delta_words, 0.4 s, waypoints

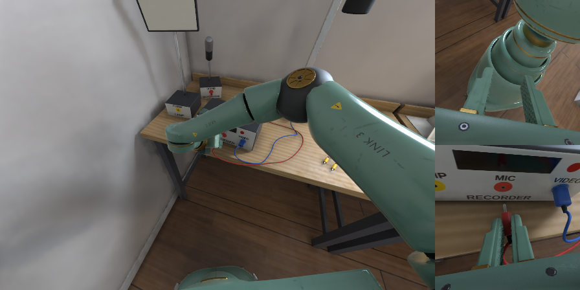R 1 425 394, 47 70 54, 88 -33 -34, 11. L -322 448 -110, 80 59 15, 28 -14 -95, 36. Base. Head -5 48. Camera 479, 0 74 67, 100 0 0

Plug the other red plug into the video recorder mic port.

R right 1 down 3 away 5 tipaway 2 cw 5 tipright 1 close 11 L right 0 B500500500
